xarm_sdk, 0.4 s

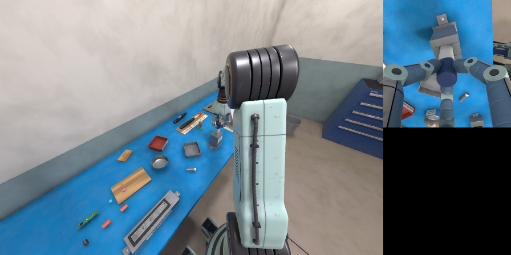R 300 -370 160, 0 1 -100, -74 67 1, 18, tips 0 -17 146, 15 9 146, -15 8 146. Base. Camera 34 147 610, 52 -57 -64, -74 -67 0
arm.set_servo_cartesian([299.7, -370.3, 159.6, 179.6, 0.4, -132.4])
arm.set_gripper_position(110)
arm.move_thumb(0.0, -17.5, 145.6)
arm.move_index(14.5, 8.5, 145.7)
arm.move_middle(-15.2, 8.2, 146.2)
base.move(0.0, 0.0, 0.0)

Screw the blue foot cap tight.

arm.set_servo_cartesian([299.6, -370.4, 159.9, 179.6, 0.5, -132.1])
arm.set_gripper_position(162)
arm.move_thumb(0.0, -22.6, 146.2)
arm.move_index(18.7, 10.9, 146.3)
arm.move_middle(-19.1, 10.8, 146.6)
base.move(-0.1, -0.1, 0.0)
